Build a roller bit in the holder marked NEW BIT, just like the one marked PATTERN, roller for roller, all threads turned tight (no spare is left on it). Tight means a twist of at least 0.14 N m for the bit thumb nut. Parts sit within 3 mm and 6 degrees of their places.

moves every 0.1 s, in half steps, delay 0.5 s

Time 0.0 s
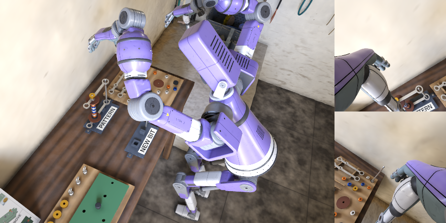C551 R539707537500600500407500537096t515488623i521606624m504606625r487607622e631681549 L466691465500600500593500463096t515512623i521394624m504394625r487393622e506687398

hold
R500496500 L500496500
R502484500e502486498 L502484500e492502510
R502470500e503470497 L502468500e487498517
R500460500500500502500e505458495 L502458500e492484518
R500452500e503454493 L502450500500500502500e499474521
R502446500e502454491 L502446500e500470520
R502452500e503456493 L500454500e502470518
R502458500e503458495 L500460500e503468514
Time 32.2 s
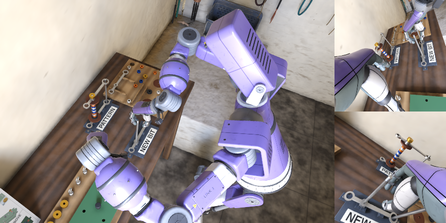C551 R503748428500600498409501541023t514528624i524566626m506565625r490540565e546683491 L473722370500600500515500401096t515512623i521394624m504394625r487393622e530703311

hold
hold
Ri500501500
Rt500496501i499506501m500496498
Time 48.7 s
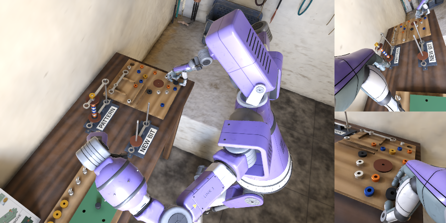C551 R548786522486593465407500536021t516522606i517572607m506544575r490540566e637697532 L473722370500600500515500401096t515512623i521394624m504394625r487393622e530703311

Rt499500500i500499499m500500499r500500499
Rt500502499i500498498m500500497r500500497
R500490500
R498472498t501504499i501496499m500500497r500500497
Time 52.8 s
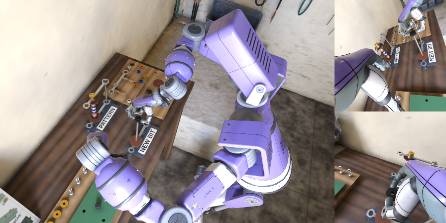C551 R501739420486593465407500536013t517527606i517565608m506545564r490542557e551689500 L473722370500600500515500401096t515512623i521394624m504394625r487393622e530703311

hold
hold
R500518500
R500538500
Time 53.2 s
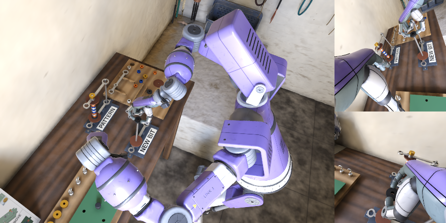C551 R500741420486593465407500536013t517527606i517565608m506545564r490542557e551691500 L473722370500600500515500401096t515512623i521394624m504394625r487393622e530703311

R500560500e497534497
R500580500e499544496
R500592500e501554494
R500596500e502558491
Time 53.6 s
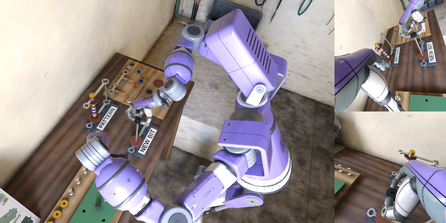C551 R500742420486593465407500536013t517527606i517565608m506545564r490542557e551692500 L473722370500600500515500401096t515512623i521394624m504394625r487393622e530703311

R500594500e504558491
R500584500e506552490
R500562500e506538490
R500540500e505526493
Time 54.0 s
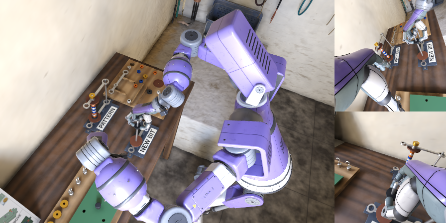C551 R500756420487593465407500536013t517527606i517565608m506545564r490542557e551701499 L473722370500600500515500401096t515512623i521394624m504394625r487393622e530703311

R500520500e502514498
Re500504500
hold
hold
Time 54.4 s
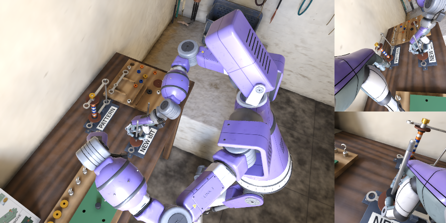C551 R500776420487593465407500536013t517527606i517565608m506545564r490542557e552712497 L473722370500600500515500401096t515512623i521394624m504394625r487393622e530703311

Rt500501500i501496499
R500498500i500499500
R500496500t500499500i500501500
R500492500i500501500
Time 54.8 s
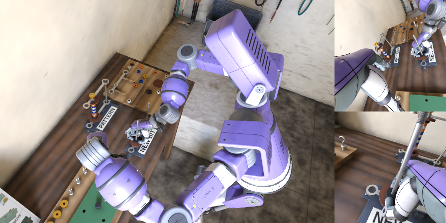C551 R500779420486593465407500536013t517528606i517565608m506545564r490542557e552714497 L473722370500600500515500401096t515512623i521394624m504394625r487393622e530703311

R500478500t500497500i500502500
R500458500
R498432500e494456508
R500414500i500501500m500499504r500499504e492442510
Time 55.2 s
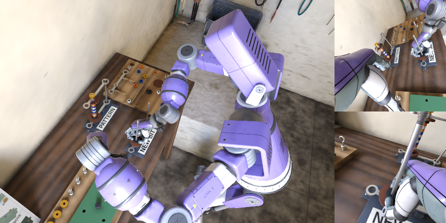C551 R500779420486593465407500536013t517527607i517566608m506545564r490542557e552713497 L473722370500600500515500401096t515512623i521394624m504394625r487393622e530703311

R500402498m500500506r500499505e496438509
R500396500i500501499m500500506r500499506e498436509
R500392500m500500505r500499505e499432506
R503402503m500499504e504440507
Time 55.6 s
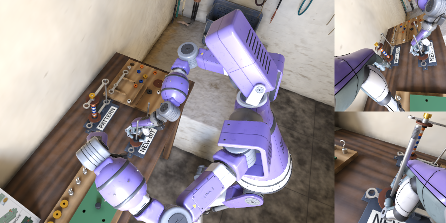C551 R500772420486593465407500536017t517525606i517568608m506545564r490542557e552708498 L473722370500600500515500401096t515512623i521394624m504394625r487393622e530703311

R503410522e517446521
R506432544m500500502e532460540
R512464573e550480560
R515490595e568498575
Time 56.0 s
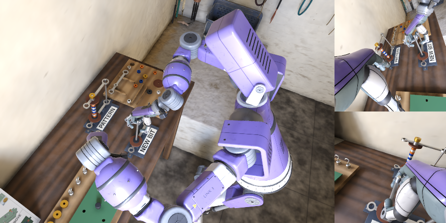C551 R500750420486593465407500537017t517524606i517569608m506544570r490541563e551694500 L473722370500600500515500401096t515512623i521394624m504394625r487393622e530703311

R517500605e581506578
R517504603e586508571
R517504605e590506562
R517506603e590510554
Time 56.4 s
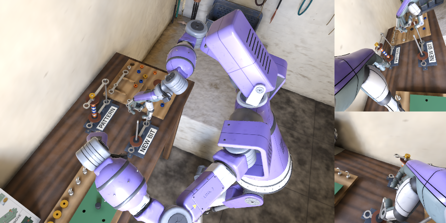C551 R501733427486593465407500536017t517524606i517569607m506544574r490540566e558686508 L473722370500600500515500401096t515512623i521394624m504394625r487393622e530703311

R517508605e592508545
R517514603
R514524601
R516538599
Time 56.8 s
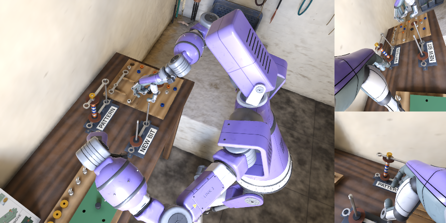C551 R505733449486593465407500536017t517524606i517569607m506544574r490540566e577687524 L473722370500600500515500401096t515512623i521394624m504394625r487393622e530703311

R514544591
R514554589
R513558587
R513558585
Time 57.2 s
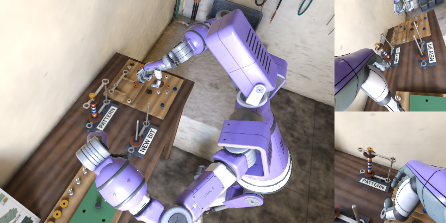C551 R509735472486593465407500536017t517524606i517569607m506544574r490540566e597690533 L473722370500600500515500401096t515512623i521394624m504394625r487393622e530703311

R513558585e535506502
R515560585e525504501
R513558585
R513558585
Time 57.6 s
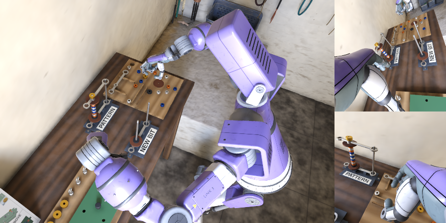C551 R512746492487593465407500536017t517524606i517569607m506544574r490540566e610694535 L473722370500600500515500401096t515512623i521394624m504394625r487393622e530703311

R515558585
R515560587
R512556581
R510552574
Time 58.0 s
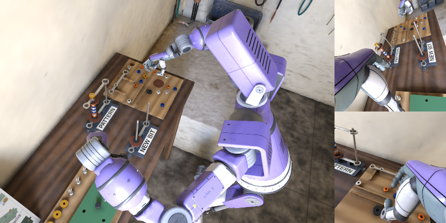C551 R516759511487593465407500536017t517524606i517569607m506544574r490540566e617696535 L473722370500600500515500401096t515512623i521394624m504394625r487393622e530703311

R509540557
R507526539
R504512518
hold
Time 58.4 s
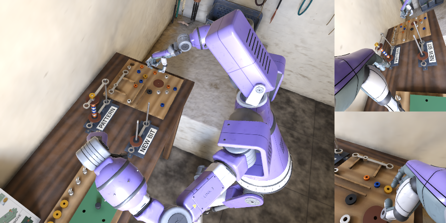C551 R519772530486593465407500536017t517524606i517569607m506544574r490540566e616700535 L473722370500600500515500401096t515512623i521394624m504394625r487393622e530703311

hold
hold
R495510487
R490520475
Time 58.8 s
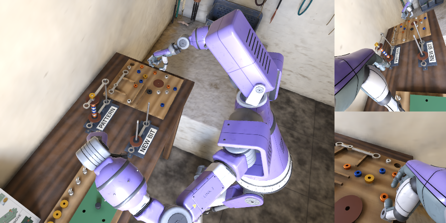C551 R521780541487593465407500536017t517524606i517569607m506544574r490540566e615703535 L473722370500600500515500401096t515512623i521394624m504394625r487393622e530703311

R491526477
R495526485
R499520494
R500510498
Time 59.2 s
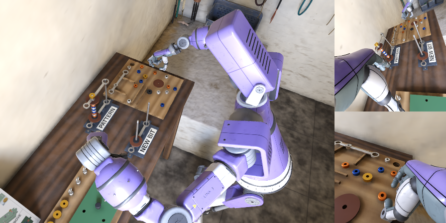C551 R521780541486593465407500537017t517524606i517569607m506544574r490540566e614703535 L473722370500600500515500401096t515512623i521394624m504394625r487393622e530703311

R500504500
hold
hold
Rt500503500i500498500
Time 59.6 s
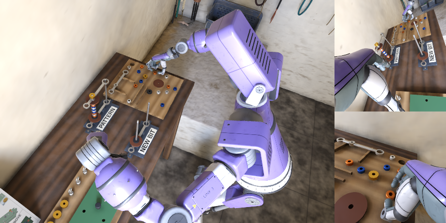C551 R519785537487593465407500536017t517524606i517569607m506544574r490540566e612705534 L473722370500600500515500401096t515512623i521394624m504394625r487393622e530703311

Rt500505500i500495500
hold
Rt500503500i501495500
Rt500502500i501495500
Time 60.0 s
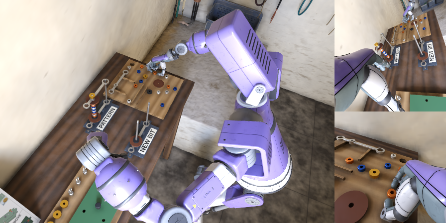C551 R519786537486593465407500536017t518524606i517569607m506544574r490540566e612705534 L473722370500600500515500401096t515512623i521394624m504394625r487393622e530703311

Rt500502500i501495500
Rt499503500i500495500
Rt500500499i500499499
Rt500502498i500498498m500500498r500501498
Rm500500497r500500497
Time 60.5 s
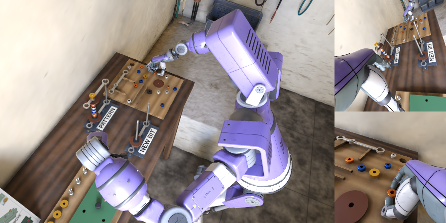C551 R519786537487593465407500536009t518529606i518563608m506544574r490540566e612705534 L473722370500600500515500401096t515512623i521394624m504394625r487393622e530703311

R498496500t500502499i500497499m500500497r500500497
R500480498t500501500i500497500m500500497r500500497e500484502
R498460490m500500497
R491448467m500500497r500501498
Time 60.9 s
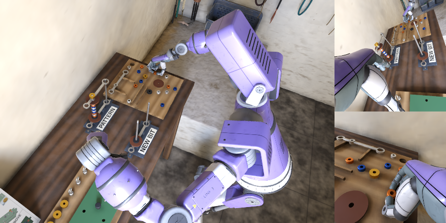C551 R519786537486593465407500536008t518530606i518561608m506544574r490540566e612705534 L473722370500600500515500401096t515512623i521394624m504394625r487393622e530703311

R486446438
R480442420
R478442413
R476446413
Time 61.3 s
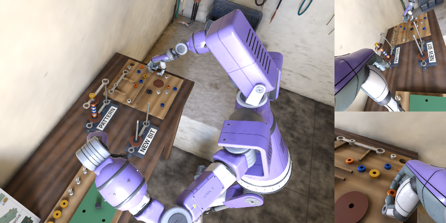C551 R519783536486593465407500536007t518531606i518561608m506544570r490540562e613702535 L473722370500600500515500401096t515512623i521394624m504394625r487393622e530703311

R476446413i501497498
R478444411t500502499i501496498m500500499r500500499
R478446413t500504499i501495498m500500498e465486498
R478446411r500501498e456482496
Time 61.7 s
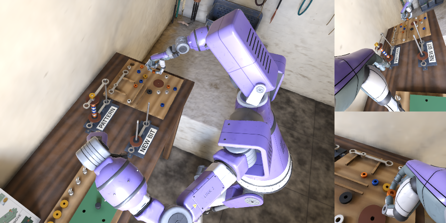C551 R515771522487593465407500536007t518531606i518561608m507544568r490541560e613697535 L473722370500600500515500401096t515512623i521394624m504394625r487393622e530703311

R476446413m500501498
R476444411
R478446409
R481450408
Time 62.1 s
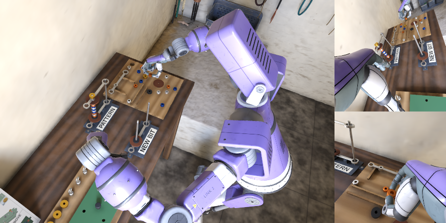C551 R510759503486593466407500537006t518531606i518560608m507544567r490541560e608695535 L473722370500600500515500401096t515512623i521394624m504394625r487393622e530703311

R485454405e428476473
R488466402e425476468
R493476397e424482464
R501486395e425490459
